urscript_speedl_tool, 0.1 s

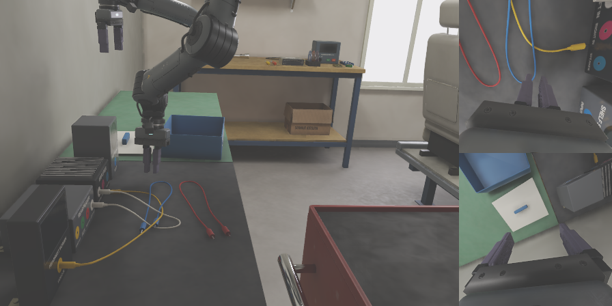R -394 136 1404, 0 100 0, -20 0 -98, 94. L -215 458 1125, -2 98 -18, -99 0 13, 17. Base. Camera 511, 1 33 94, 100 -4 0

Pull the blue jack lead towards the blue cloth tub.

speedl(in_tool([0.000, 0.000, 0.000, 0.00, 0.00, 0.00]), a=5) # right
rq_move(0) # right
speedl(in_tool([0.020, 0.000, 0.083, 0.00, 0.00, 0.00]), a=5) # left
rq_move(213) # left
set_base([0.000, 0.000, 0.00])
